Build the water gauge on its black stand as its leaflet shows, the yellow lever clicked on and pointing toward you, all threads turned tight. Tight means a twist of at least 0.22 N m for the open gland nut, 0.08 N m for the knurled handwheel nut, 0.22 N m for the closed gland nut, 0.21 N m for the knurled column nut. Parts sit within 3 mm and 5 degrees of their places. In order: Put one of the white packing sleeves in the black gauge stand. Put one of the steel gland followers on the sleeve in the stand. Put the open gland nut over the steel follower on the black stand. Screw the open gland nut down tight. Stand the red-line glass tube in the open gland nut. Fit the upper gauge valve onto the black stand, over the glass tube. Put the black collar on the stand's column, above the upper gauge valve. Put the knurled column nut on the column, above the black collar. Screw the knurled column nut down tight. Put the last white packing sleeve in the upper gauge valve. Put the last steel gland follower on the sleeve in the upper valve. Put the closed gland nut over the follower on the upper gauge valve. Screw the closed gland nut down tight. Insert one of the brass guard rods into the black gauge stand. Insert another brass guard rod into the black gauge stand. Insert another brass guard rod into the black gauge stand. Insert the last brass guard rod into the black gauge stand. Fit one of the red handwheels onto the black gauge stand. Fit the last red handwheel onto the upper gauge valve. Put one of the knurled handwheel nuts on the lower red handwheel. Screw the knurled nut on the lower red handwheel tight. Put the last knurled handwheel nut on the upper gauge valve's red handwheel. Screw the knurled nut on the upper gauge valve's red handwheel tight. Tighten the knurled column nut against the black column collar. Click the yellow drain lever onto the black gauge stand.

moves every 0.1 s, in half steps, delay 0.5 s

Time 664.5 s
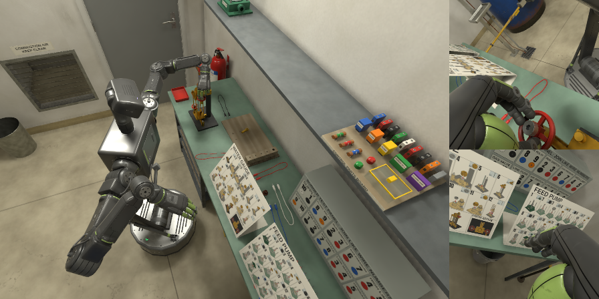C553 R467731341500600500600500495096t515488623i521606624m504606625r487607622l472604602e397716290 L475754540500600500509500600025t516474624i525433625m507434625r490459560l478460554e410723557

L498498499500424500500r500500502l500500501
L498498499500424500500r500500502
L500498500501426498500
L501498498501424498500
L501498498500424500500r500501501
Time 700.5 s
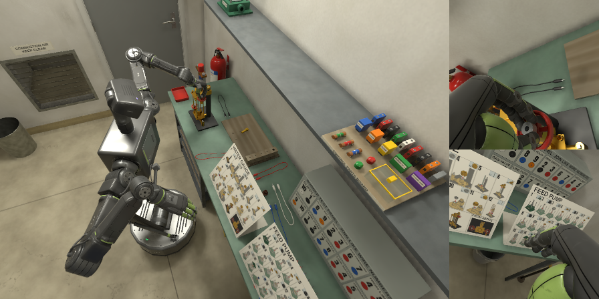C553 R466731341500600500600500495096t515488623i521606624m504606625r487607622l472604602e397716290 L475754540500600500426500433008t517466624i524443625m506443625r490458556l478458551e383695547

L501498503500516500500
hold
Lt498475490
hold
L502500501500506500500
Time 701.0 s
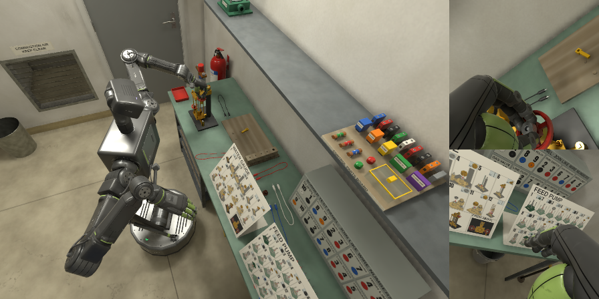C553 R466731341500600500600500495096t515488623i521606624m504606625r487607622l472604602e397716290 L474754540500600500408500461008t517466624i524443625m506443624r490458556l478458551e377697545

L502500501500520500500
L501500503499532502500
L502500501497538501500
L502500501498538499500
L502500501500538500500
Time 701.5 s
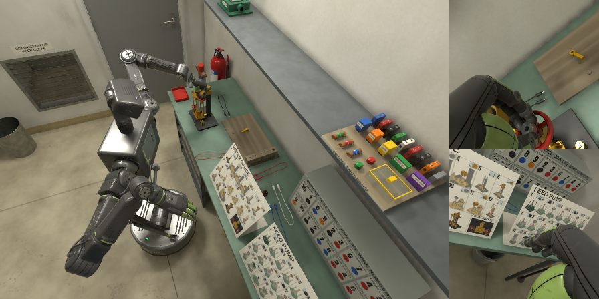C553 R466731341500600500600500495096t515488623i521606624m504606625r487607622l472604602e397716290 L474754540500600500407500464008t516466624i524443625m506443625r490458556l478458551e376697545

L502500501500532500500
Lt498475490m500509496
L503500499500506500500
L503500499499502502500
hold
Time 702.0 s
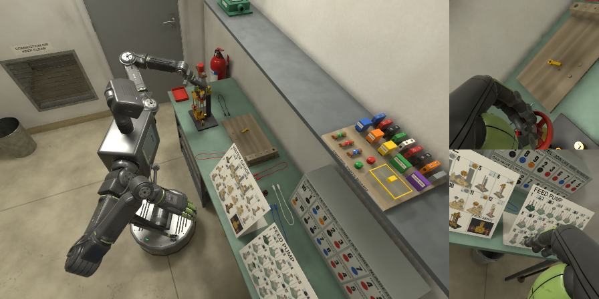C553 R466731341500600500600500495096t515488623i521606624m504606625r487607622l472604602e397716290 L474754540500600500400500496008t516466624i524443625m506443624r490458556l478458551e375702546

L502500501
L502500501500502500500
L502500501500510500500
L502500501500516500500
L500500500500518500500
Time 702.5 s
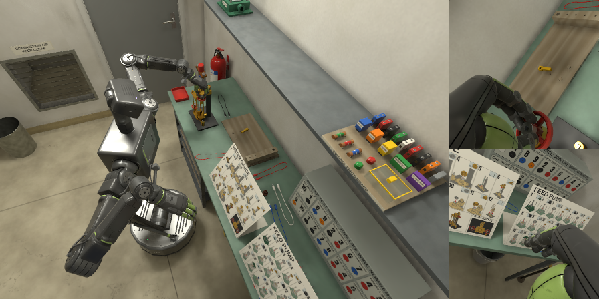C553 R466731341500600500600500495096t515488623i521606624m504606625r487607622l472604602e397716290 L474754540500600500400500504008t515466624i524443625m506442625r490458556l478458551e375704547

L500500500499518502500
L502500501499520502500
L503500499500516500500
L503500499500508500500
hold
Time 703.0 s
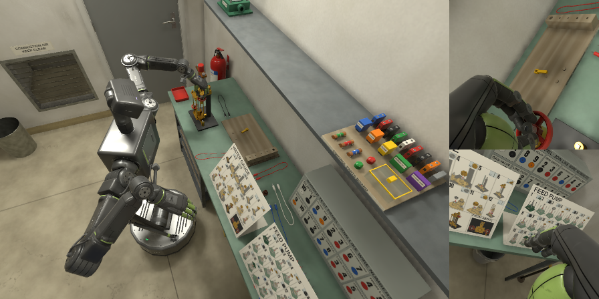C553 R466731341500600500600500495096t515488623i521606624m504606625r487607622l472604602e397716290 L474754540501600500401500514008t515466624i524443625m506442625r490458556l478458551e375706547

hold
L500500500
L500500500500502500500t498475490
L500500500500510500500
L502500501499516502500
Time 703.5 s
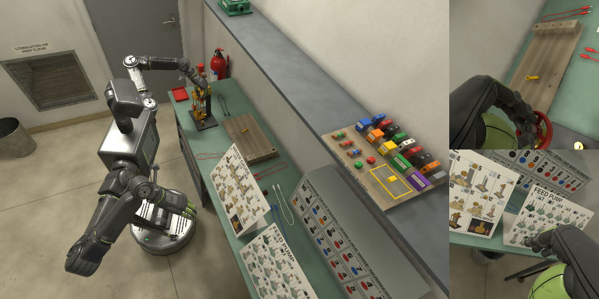C553 R466731341500600500600500495096t515488623i521606624m504606625r487607622l472604602e397716290 L475754540500600500403500524008t515466624i524443625m506442625r490458556l478458551e377708549

L502500501497518501500
L502500501498518499500
L502500501500518500500
L501500498500516500500
L503500499500510500500
hold
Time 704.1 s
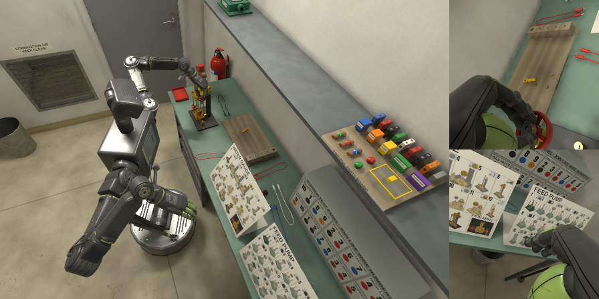C553 R466731341500600500600500495096t515488623i521606624m504606625r487607622l472604602e397716290 L474754540500600500405500532008t514466624i524443625m506442625r490458556l478458551e378710550

hold
L500500500499508502500
L500500500499516502500
L503500499500518500500
L503500499500520500500
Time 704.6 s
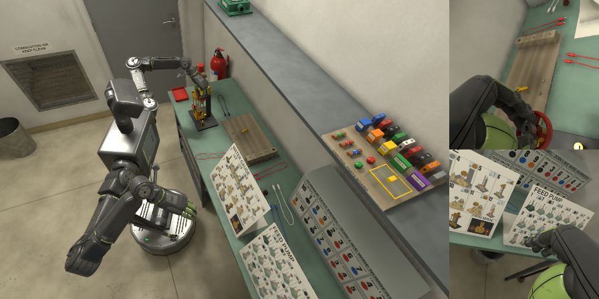C553 R466731341500600500600500495096t515488623i521606624m504606625r487607622l472604602e397716290 L474754540501600500410501544008t514466624i524443625m506442625r490458556l478458551e379712551

L501500498500520500500
L501500498500518500500
hold
L501500498499504502500
hold
